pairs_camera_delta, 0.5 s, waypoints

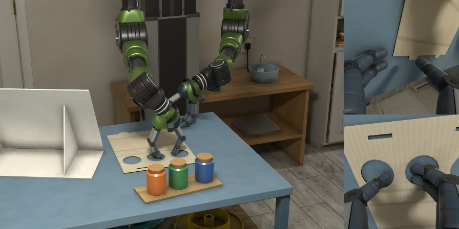R -18 118 1827, 1 93 37, -96 12 -26, 34, tips 0 -26 145, 12 25 146, -12 25 146. L 7 17 2029, -50 86 7, -74 -38 -56, 46, tips 0 32 146, 12 -31 147, -12 -31 147. Base. Camera 807, -1 -93 -37

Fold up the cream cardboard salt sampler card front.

R: position x=+0 y=+1 z=+1 rotation rx=+0.1 ry=+0.0 rz=+0.1 grip=-13 thumb thumb_x=+0 thumb_y=+7 thumb_z=+0 index index_x=+0 index_y=-7 index_z=+0 middle middle_x=+0 middle_y=-7 middle_z=+0 | L: position x=+0 y=+0 z=+0 thumb thumb_x=+0 thumb_y=+0 thumb_z=+0 index index_x=+0 index_y=+0 index_z=+0 middle middle_x=+0 middle_y=+0 middle_z=+0 | base forward=+0 left=+0 turn_left=+0.0
